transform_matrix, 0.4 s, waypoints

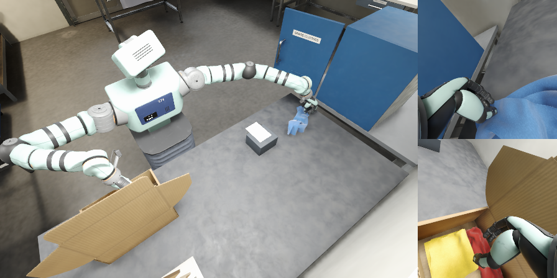R 419 -252 177, -17 -4 -99, 90 39 -17, 35, tips 13 16 104, 18 63 105, 3 64 105. L 444 751 22, -3 -12 -99, -55 -82 12, 6, tips 13 -31 104, 18 -49 105, 3 -50 105. Base. Camera 884 -138 925, -54 28 -79, 54 84 -7
right matrix: -0.396 0.903 -0.166 0.419 0.918 0.394 -0.045 -0.252 0.025 -0.170 -0.985 0.177; gripper: 0.035; thumb: 0.013 0.016 0.104; index: 0.018 0.063 0.105; middle: 0.003 0.064 0.105
left matrix: 0.832 -0.553 -0.034 0.444 -0.553 -0.824 -0.122 0.751 0.040 0.121 -0.992 0.022; gripper: 0.006; thumb: 0.013 -0.031 0.104; index: 0.018 -0.049 0.105; middle: 0.003 -0.050 0.105
base: 0.000 0.000 0.000

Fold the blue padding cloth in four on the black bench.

right matrix: -0.400 0.901 -0.167 0.419 0.916 0.399 -0.046 -0.252 0.025 -0.171 -0.985 0.176; thumb: 0.013 0.015 0.105; index: 0.018 0.063 0.106
left matrix: 0.852 -0.524 -0.023 0.445 -0.522 -0.844 -0.122 0.750 0.044 0.117 -0.992 0.034; gripper: 0.022; thumb: 0.013 -0.023 0.104; index: 0.018 -0.056 0.105; middle: 0.003 -0.056 0.105
